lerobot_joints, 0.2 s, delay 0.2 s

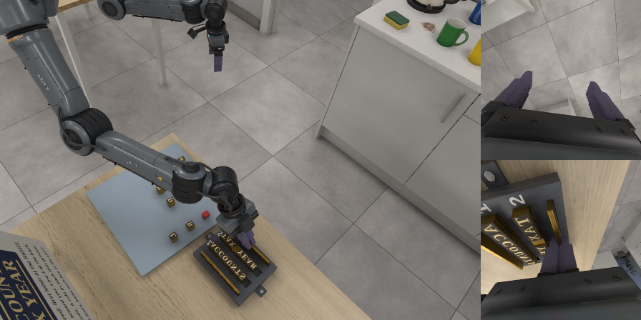R joints 16 34 27 62 -28 -63 55, 498 -713 52, 29 -36 -89, 86 51 7, 6. L joints 27 -12 -22 72 1 -102 23, 546 18 75, 0 0 -100, 0 100 0, 94. Torso joints 527. Base. Camera 329 -1063 932, 19 56 -80, 97 -23 7
{"right_j1.pos": 15.6, "right_j2.pos": 33.6, "right_j3.pos": 27.2, "right_j4.pos": 61.8, "right_j5.pos": -27.8, "right_j6.pos": -62.9, "right_j7.pos": 55.3, "right_grip.pos": 6, "left_j1.pos": 27.4, "left_j2.pos": -11.6, "left_j3.pos": -21.8, "left_j4.pos": 72.2, "left_j5.pos": 1.3, "left_j6.pos": -101.8, "left_j7.pos": 23.3, "left_grip.pos": 100, "t1.pos": 526.7, "forward.pos": 0.0, "left.pos": 0.0, "turn_left.pos": 0.0}

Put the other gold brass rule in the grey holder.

{"right_j1.pos": 18.6, "right_j2.pos": 35.0, "right_j3.pos": 22.6, "right_j4.pos": 57.7, "right_j5.pos": -25.8, "right_j6.pos": -65.1, "right_j7.pos": 54.4, "right_grip.pos": 0, "left_j1.pos": 27.4, "left_j2.pos": -11.6, "left_j3.pos": -21.8, "left_j4.pos": 72.2, "left_j5.pos": 1.3, "left_j6.pos": -101.8, "left_j7.pos": 23.3, "left_grip.pos": 100, "t1.pos": 526.7, "forward.pos": -0.1, "left.pos": 0.0, "turn_left.pos": 0.0}
